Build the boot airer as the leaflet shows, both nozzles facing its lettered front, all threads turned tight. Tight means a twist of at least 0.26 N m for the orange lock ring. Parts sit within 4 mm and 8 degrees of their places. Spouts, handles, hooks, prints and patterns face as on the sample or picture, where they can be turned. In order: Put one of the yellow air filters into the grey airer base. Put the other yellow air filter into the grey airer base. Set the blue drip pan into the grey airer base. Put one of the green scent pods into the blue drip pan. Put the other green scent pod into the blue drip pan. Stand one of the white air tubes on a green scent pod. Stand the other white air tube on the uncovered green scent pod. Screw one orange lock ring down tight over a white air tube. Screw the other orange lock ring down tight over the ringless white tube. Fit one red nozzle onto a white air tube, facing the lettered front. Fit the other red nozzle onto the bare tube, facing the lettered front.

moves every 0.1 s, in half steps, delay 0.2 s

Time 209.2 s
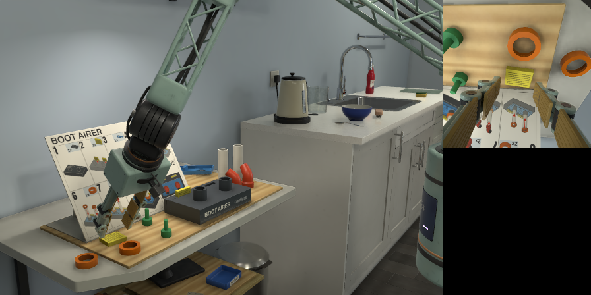C514 R433614513460582541428500430064e529445494

R524486472535500533500
R518496478529502528500
R511508485522502518500
R504510498513502511500
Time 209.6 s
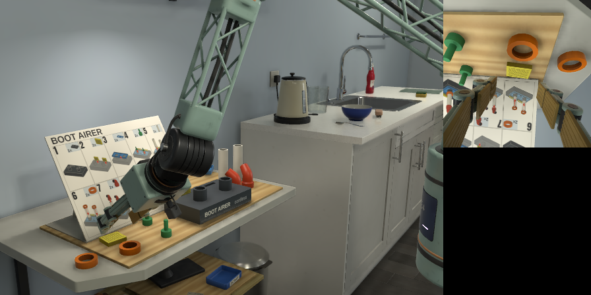C514 R438610508444561556429499430078e531450477

hold
hold
hold
R498508504502500500492
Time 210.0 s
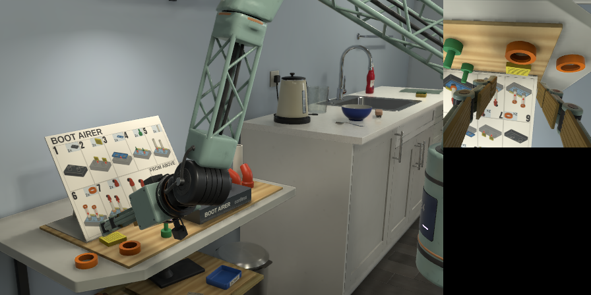C514 R440611506439550562428499430078e530458470

R493518509
R487532513
R485536515500502498500
R489532513
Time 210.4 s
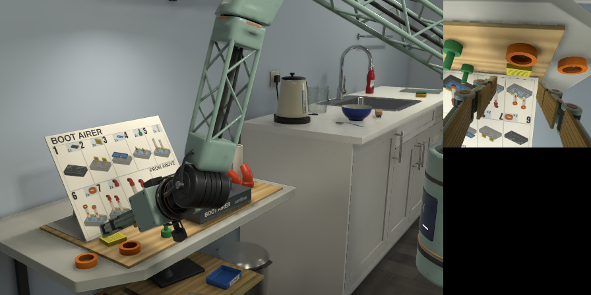C514 R439613507439550562428500430072e528460470

R493522509
R495514507
R496510504
hold
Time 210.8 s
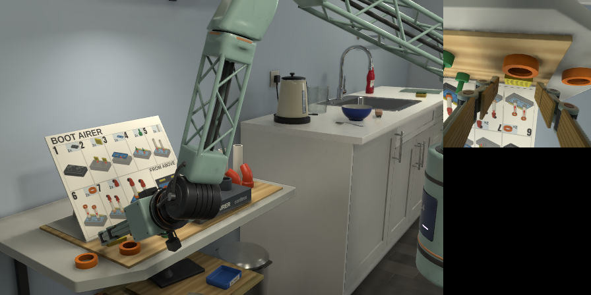C514 R437619509441550563427501431070e525466472

hold
R500502502
R500502502500500500480
hold
